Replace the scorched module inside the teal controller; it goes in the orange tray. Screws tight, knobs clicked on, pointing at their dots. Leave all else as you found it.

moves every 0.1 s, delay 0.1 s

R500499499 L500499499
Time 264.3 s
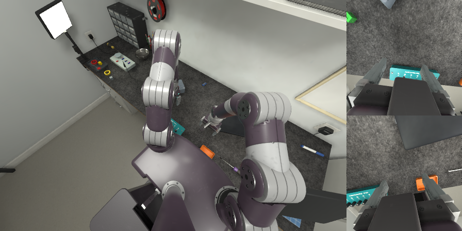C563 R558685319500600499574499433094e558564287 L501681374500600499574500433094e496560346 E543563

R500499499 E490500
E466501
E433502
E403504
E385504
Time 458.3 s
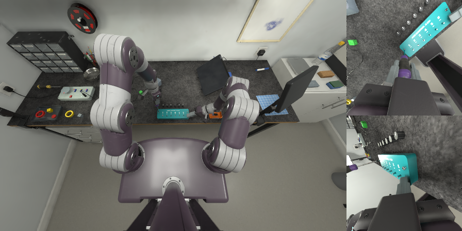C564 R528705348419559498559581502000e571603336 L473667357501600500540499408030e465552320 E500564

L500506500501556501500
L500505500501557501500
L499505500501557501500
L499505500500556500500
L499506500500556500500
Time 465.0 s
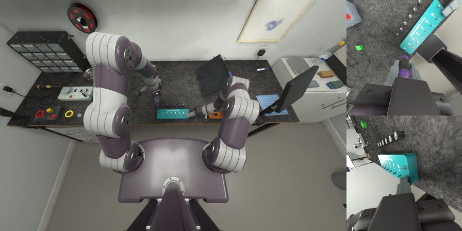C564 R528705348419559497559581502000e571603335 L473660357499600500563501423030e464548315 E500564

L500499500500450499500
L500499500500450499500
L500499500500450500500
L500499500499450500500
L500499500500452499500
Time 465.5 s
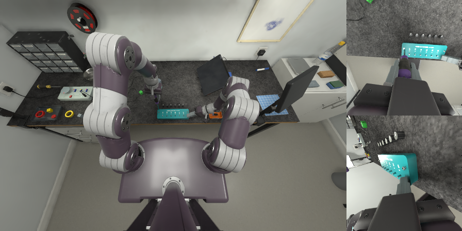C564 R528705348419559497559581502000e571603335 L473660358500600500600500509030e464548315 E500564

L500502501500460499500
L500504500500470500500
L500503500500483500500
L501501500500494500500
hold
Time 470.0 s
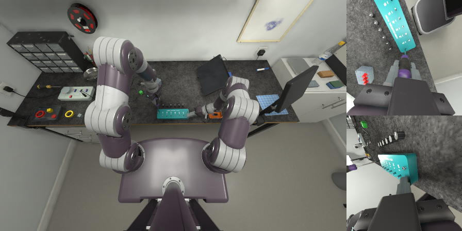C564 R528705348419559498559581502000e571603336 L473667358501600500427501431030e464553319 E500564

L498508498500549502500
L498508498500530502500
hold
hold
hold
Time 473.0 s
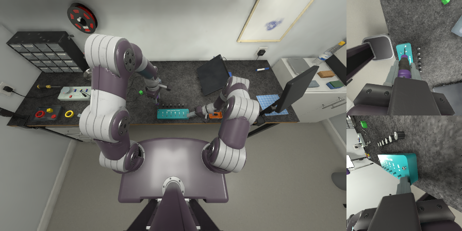C564 R528705348419559497559581502000e571603335 L475660354500600500516500599030e465548312 E500564

L500504499500469500500
L500503500500483500500
L500501500
L500500500500499500500
hold
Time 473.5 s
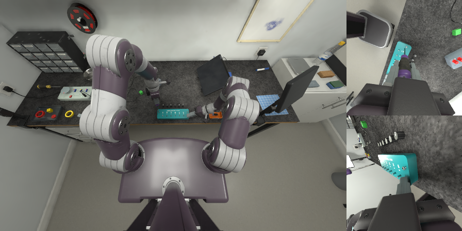C564 R528705348419559497559581502000e571603335 L475661354500600500477500597030e465549313 E500564

hold
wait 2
L499507504
L498513509
L499512507
L500508502
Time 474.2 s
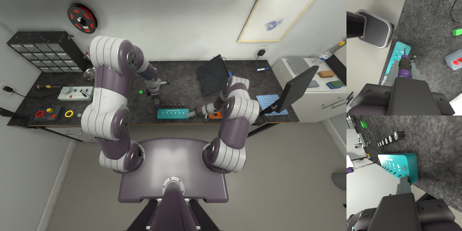C564 R528705348419559497559581502000e571603335 L474665357500600500477500597030e465552316 E500564

L500505500
L500503500
L500502500
L500502500
L500504500
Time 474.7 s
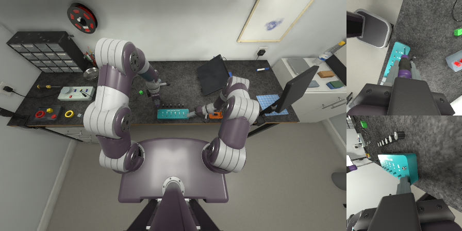C564 R528705348419559497559581502000e571603335 L474667357500600500477500597030e465554318 E500564

L500506500501504500500
L499506499501524500500
L498506498501545500500
L497506498500554500500
L497506499500556501500
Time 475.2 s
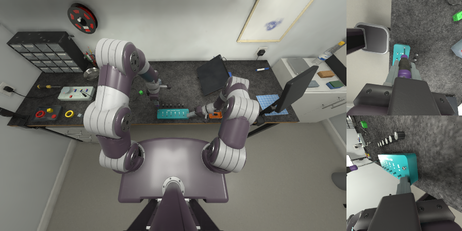C564 R528705348419559498559581502000e571603336 L474668357500600501523499597030e465554318 E500564

L497505500500557501500
L497505501500557501500
L497505502500557501500
L498505502501556501500
L499505502502556501500
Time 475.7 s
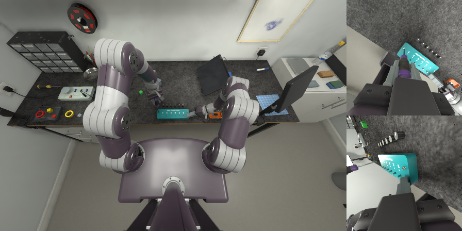C564 R528705348419559498559581502000e571603336 L473668357501600499597499526030e464554318 E500564

L500505502502556501500
L501505502502557501500
L501505501502557500500
L501505500501557500500
L501505499501557500500
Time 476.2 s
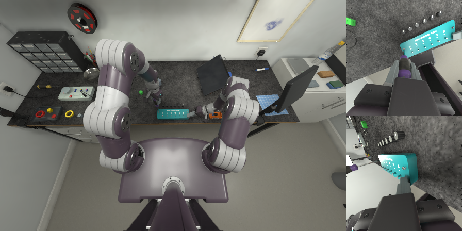C564 R528705348419559498559581502000e571603336 L473668357499600499568500427030e465554318 E500564

L500505499501556499500
L500505499500556499500
L499505499500557499500
L499505499500556499500
L498505499500556500500
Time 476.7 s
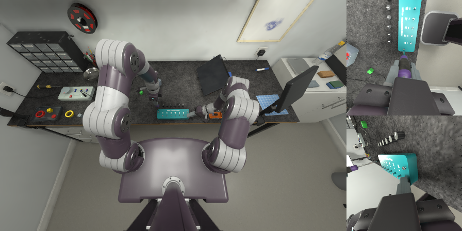C564 R528705348419559498559581502000e571603336 L473668356499600500468500405030e465554318 E500564

L498505500500556500500
L498505500500556500500
L499505501500552500500
L499505500500533500500
L499505499500512500500
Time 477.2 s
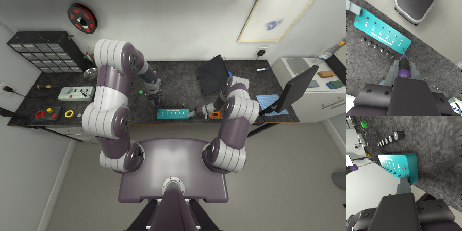C564 R528705348419559498559581502000e571603336 L473668357500600500403500475030e464554318 E500564

hold
hold
L499500500500498500500
L499496500500493500500
L499495500499474500500
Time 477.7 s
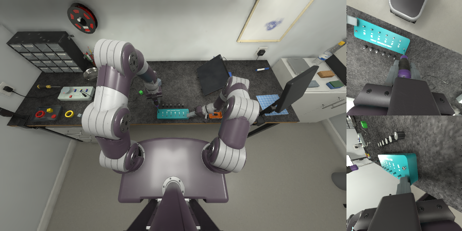C564 R528705348419559498559581502000e571603335 L473668356500600501403500477030e464553317 E500564

L500497499500454500500
L500499499500446500500
L500500500500445500500
L500500500500445500500
L501499499500445499500
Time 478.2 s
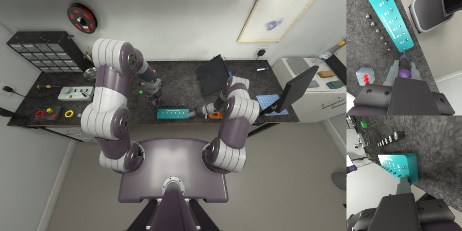C564 R528705348419559498559581502000e571603335 L472667356499600500457500410030e464553316 E500564

L501499499500445499500
L500500500500445500500
L500500500499445500500
L500500500500444499500
L500500500500444499500
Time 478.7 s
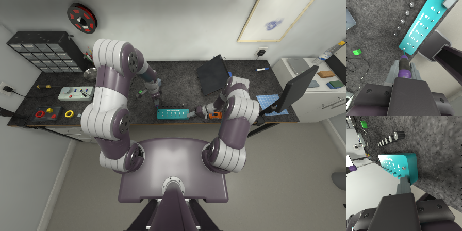C564 R528705348419559498559581502000e571603335 L473667356500600500558500419030e464553316 E500564

L500499500500444500500
L501499500500445500500
L501500500500446499500
L500500500500445499500
L500499500500444500500
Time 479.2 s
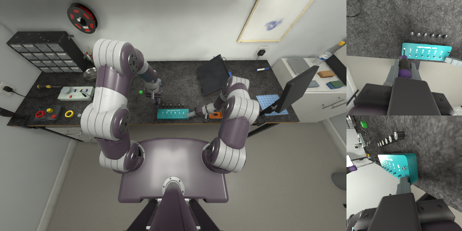C564 R528705348419559498559581502000e571603335 L473667356500600500599500512030e464553316 E500564

L500499501500445500500
L500500501500445499500
L500500500500445499500
L500499500500445500500
L500499500500445500500
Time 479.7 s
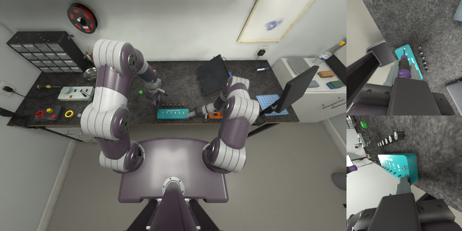C564 R528705348419559497559581502000e571603335 L473667356500600500537500593030e464553317 E500564

L500500501501448500500
L499503501501469500500
L499506500500494500500
L500505499500522500500
L500503499500545500500
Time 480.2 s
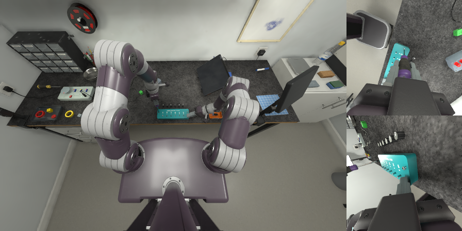C564 R528705348419559498559581502000e571603335 L473668357500600500484500599030e464554317 E500564

L500503499500555501500
L500503499500557501500
L500503499500556501500
L500503499499556501500
L500503499499557501500
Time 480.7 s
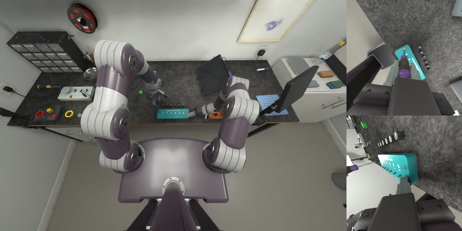C564 R528705348419559498559581502000e571603336 L473668357500600501577500564030e465554317 E500564

L499503499499557500500
L499503499500557500500
L499503499500557501500
L500503499500557501500
L499503499500557501500
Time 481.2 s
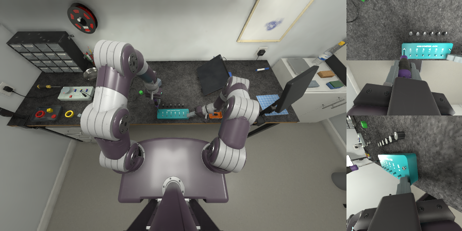C564 R528705348419559498559581502000e571603336 L473668356501600501593500463030e464554317 E500564

L499503499500557501500
L499503500500557501500
L499503500500557501500
L499503499500557501500
L499503499501556501500
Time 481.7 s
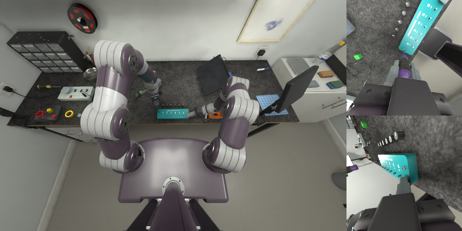C564 R528705348419559498559581502000e571603335 L473668356501600500510500401030e464554317 E500564

L499503500500557501500
L500503500500558501500
L500503500500557501500
L499503500500556500500
L499503500500553500500
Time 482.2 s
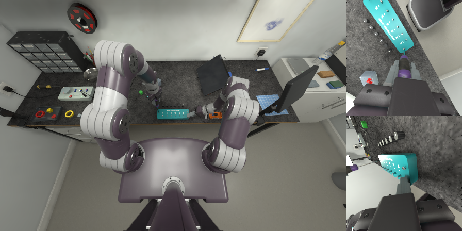C564 R528705348419559498559581502000e571603335 L473668357500600500417500444030e464554317 E500564

L500503499500533500500
L500503499500512501500
hold
hold
L499499499500498500500
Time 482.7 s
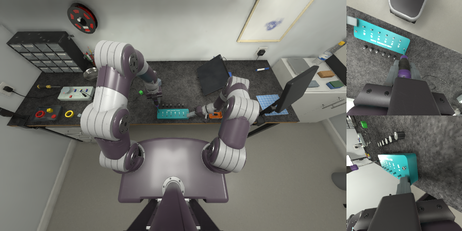C564 R528705348419559498559581502000e571603335 L473668357500600500402500480030e464554317 E500564

L499496499500493500500
L500496500500474500500
L500498500500455500500
L500499499500447500500
L500499499500445500500
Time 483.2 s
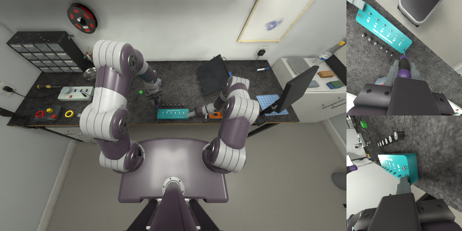C564 R528705348419559498559581502000e571603335 L472667356500600500423500436030e464553316 E500564

L500499500500444499500
L500500500500445499500
L500500500499445500500
L501499499499445500500
L501499500500445500500
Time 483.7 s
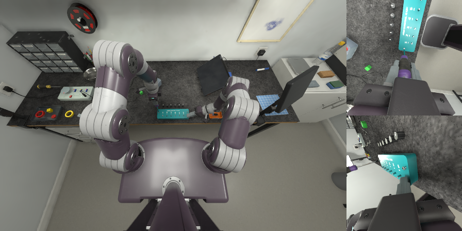C564 R528705348419559498559581502000e571603335 L473667356500600500519500402030e464554316 E500564

L500500500500444499500
L500500500500444499500
L500499500500445500500
L501499500500445500500
L501500500500445500500
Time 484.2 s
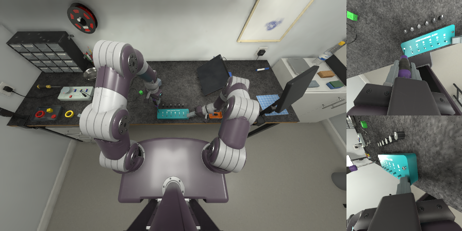C564 R528705348419559498559581502000e571603335 L473667356500600500595500470030e464554316 E500564

L500500500500444499500
L500500500500445499500
L500499500500445500500
L500499501500445500500
L500499501500444500500
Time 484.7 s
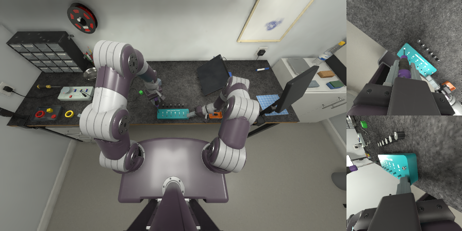C564 R528705348419559498559581502000e571603335 L473667356500600500572500569030e464554316 E500564

L500500500500445500500
L500500500501445500500
L499500500501449500500
L499503500500469500500
L500506500500493500500
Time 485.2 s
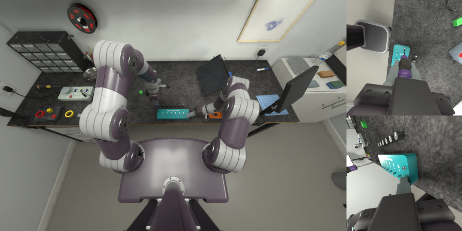C564 R528705348419559498559581502000e571603335 L473667356500600500481500598030e464554317 E500564

L500504499500522500500
L500503499500546500500
L500503499500555500500
L500503499499556501500
L500503500499557501500
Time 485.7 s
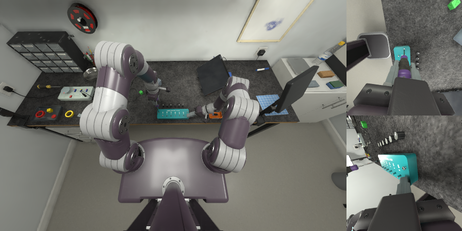C564 R528705348419559498559581502000e571603336 L473668357500600501543499590030e464554317 E500564

L500503499499557501500
L499503499500557500500
L499503499500557500500
L500503499500557501500
L500503499500557501500
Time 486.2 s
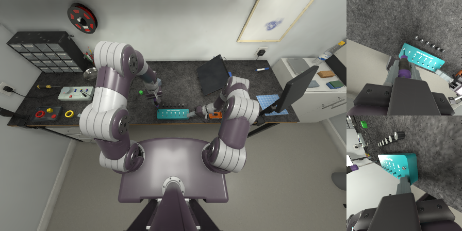C564 R528705348419559498559581502000e571603336 L473668356500600501600500505030e464554317 E500564

L499503499500557501500
L499503500499556501500
L499503500499556501500
L499503499500557501500
L499503499501557501500
